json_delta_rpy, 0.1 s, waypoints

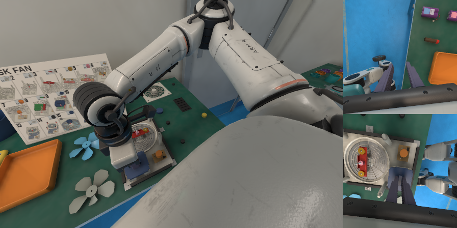R 321 -63 59, 0 0 -100, -96 27 0, 11. L 316 327 135, 0 0 -100, 100 1 0, 40. Base. Head -42 46. Camera 130 -54 445, 52 -46 -72, -67 -74 0

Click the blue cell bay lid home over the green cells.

{"right": {"position": {"x": 0.7, "y": 0.8, "z": -4.6}, "rotation": {"roll": -0.1, "pitch": 0.0, "yaw": 0.9}, "grip": 0.00}, "left": {"rotation": {"roll": 0.2, "pitch": 0.0, "yaw": 0.0}}, "base": {"forward": -0.1, "left": 0.0, "turn_left": 0.0}, "head": {"pan": 0.3, "tilt": 0.0}}
